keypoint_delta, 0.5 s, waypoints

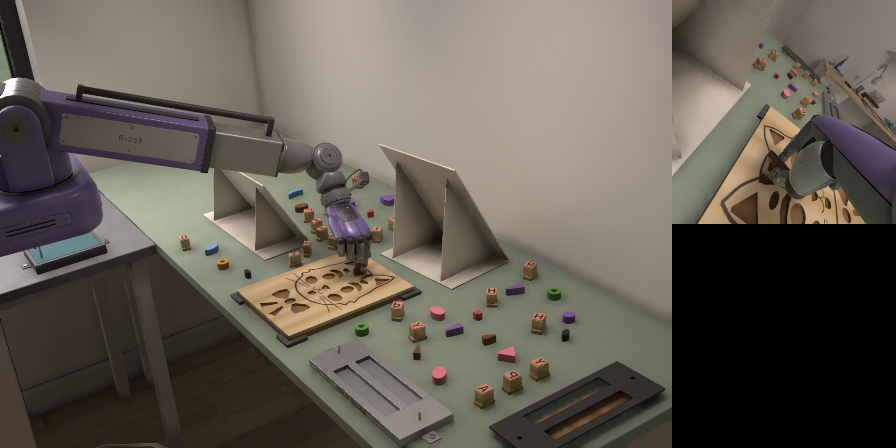R -30 844 1614, -2 100 -1, 44 0 -90, 0, tips 15 38 122, 16 61 122, 7 33 70, -8 29 64, -17 31 57. Base. Camera 883, -4 42 91, 100 9 0

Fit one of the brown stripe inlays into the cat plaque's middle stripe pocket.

R501498504496501503502501495t501509497i501493498m500499500r500500499l501500501 B500500500
